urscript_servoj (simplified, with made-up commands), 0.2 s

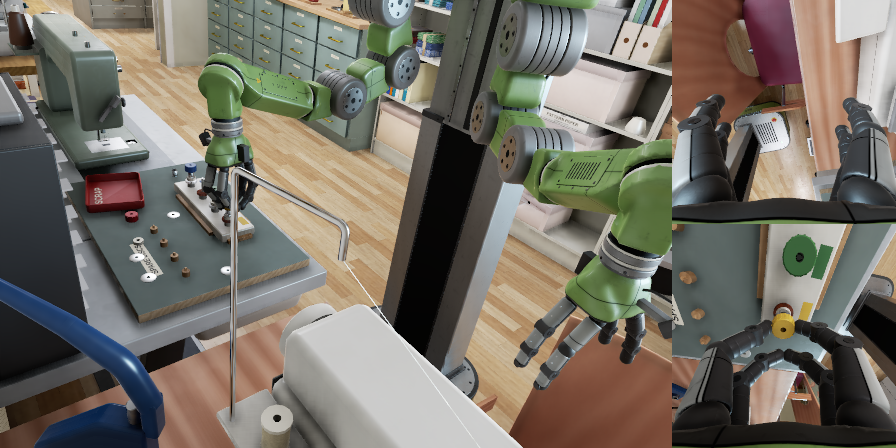R joints -3 -26 84 50 134 141 -60, 465 -145 101, -3 13 -99, -98 -20 0, 20, tips 19 -18 147, 18 18 146, -18 6 143, -18 -7 143. L joints 53 -17 95 38 115 154 -134, 333 526 181, 0 0 -100, 96 -28 0, 126, tips 18 74 147, 18 -74 147, -18 -74 147, -18 74 147. Torso joints 670. Base. Camera 904 659 625, -58 -63 -52, -78 61 12
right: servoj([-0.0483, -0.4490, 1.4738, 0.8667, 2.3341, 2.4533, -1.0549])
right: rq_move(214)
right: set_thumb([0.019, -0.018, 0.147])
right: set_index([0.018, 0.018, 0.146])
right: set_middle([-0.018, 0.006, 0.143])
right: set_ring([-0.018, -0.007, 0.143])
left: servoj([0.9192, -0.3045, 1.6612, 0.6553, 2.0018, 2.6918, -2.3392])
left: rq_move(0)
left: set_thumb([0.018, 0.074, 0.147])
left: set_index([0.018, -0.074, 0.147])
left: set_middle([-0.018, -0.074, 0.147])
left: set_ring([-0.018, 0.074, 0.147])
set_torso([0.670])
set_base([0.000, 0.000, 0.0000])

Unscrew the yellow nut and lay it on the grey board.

right: servoj([-0.0558, -0.4395, 1.5213, 0.7677, 2.2861, 2.4859, -1.5433])
right: rq_move(244)
right: set_thumb([0.019, -0.012, 0.145])
right: set_index([0.019, 0.011, 0.144])
right: set_middle([-0.018, 0.010, 0.145])
right: set_ring([-0.018, -0.011, 0.145])
left: servoj([0.9203, -0.3071, 1.6483, 0.6678, 2.0090, 2.6839, -2.3333])
set_torso([0.674])
set_base([0.000, 0.000, -0.0001])
